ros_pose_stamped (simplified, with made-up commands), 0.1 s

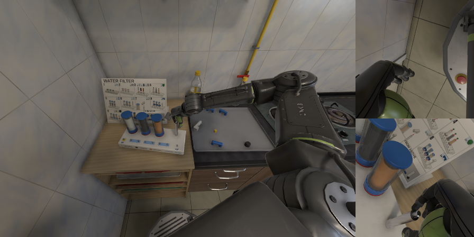R 494 -217 965, -1 -2 -100, 99 11 -1, 18, tips 15 24 124, 15 70 126, 6 44 75, -10 41 66, -21 39 59. L 28 257 495, -76 -24 -61, -39 -59 71, 96, tips 15 12 123, 21 -106 124, 4 -106 125, -13 -107 122, -28 -104 102. Base. Head -25 45. Camera 96 -34 1443, 64 -30 -71, -42 -91 0
right_pose: {position: {x: 0.4938, y: -0.2167, z: 0.9648}, orientation: {x: 0.667, y: 0.745, z: -0.010, w: 0.002}}
right_gripper: {position: 0.0184}
right_thumb: {thumb_x: 0.0151, thumb_y: 0.0237, thumb_z: 0.1243}
right_index: {index_x: 0.0151, index_y: 0.0704, index_z: 0.1256}
right_middle: {middle_x: 0.0056, middle_y: 0.0437, middle_z: 0.0748}
right_ring: {ring_x: -0.0098, ring_y: 0.0406, ring_z: 0.0662}
right_little: {little_x: -0.0214, little_y: 0.0391, little_z: 0.0593}
left_pose: {position: {x: 0.0282, y: 0.2569, z: 0.4952}, orientation: {x: 0.824, y: -0.352, z: -0.337, w: 0.288}}
left_gripper: {position: 0.0960}
left_thumb: {thumb_x: 0.0150, thumb_y: 0.0121, thumb_z: 0.1231}
left_index: {index_x: 0.0211, index_y: -0.1057, index_z: 0.1242}
left_middle: {middle_x: 0.0040, middle_y: -0.1062, middle_z: 0.1253}
left_ring: {ring_x: -0.0125, ring_y: -0.1069, ring_z: 0.1215}
left_little: {little_x: -0.0281, little_y: -0.1044, little_z: 0.1022}
base: {forward: 0.0000, left: 0.0000, turn_left: 0.000}
head: {pan: -0.436, tilt: 0.785}

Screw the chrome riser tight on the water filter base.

right_pose: {position: {x: 0.4943, y: -0.2190, z: 0.9655}, orientation: {x: 0.667, y: 0.745, z: -0.009, w: 0.003}}
right_gripper: {position: 0.0181}
right_thumb: {thumb_x: 0.0153, thumb_y: 0.0236, thumb_z: 0.1243}
right_index: {index_x: 0.0156, index_y: 0.0702, index_z: 0.1255}
right_middle: {middle_x: 0.0066, middle_y: 0.0437, middle_z: 0.0747}
right_ring: {ring_x: -0.0099, ring_y: 0.0406, ring_z: 0.0664}
right_little: {little_x: -0.0207, little_y: 0.0386, little_z: 0.0584}
left_pose: {position: {x: 0.0280, y: 0.2567, z: 0.4954}, orientation: {x: 0.824, y: -0.352, z: -0.337, w: 0.289}}
base: {forward: 0.0000, left: -0.0001, turn_left: -0.001}
head: {pan: -0.434, tilt: 0.785}
